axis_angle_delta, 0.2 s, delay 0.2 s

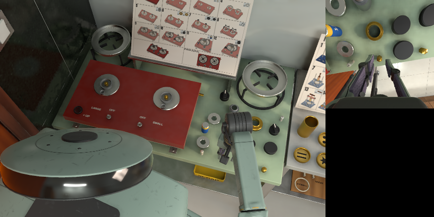R 498 -221 814, 0 0 -100, -6 -100 0, 30. Base. Camera 32 -237 1918, 43 24 -87, 41 -91 -5

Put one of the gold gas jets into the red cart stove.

position: -0.1 0.0 -2.6
base: 0.0 0.0 0.0
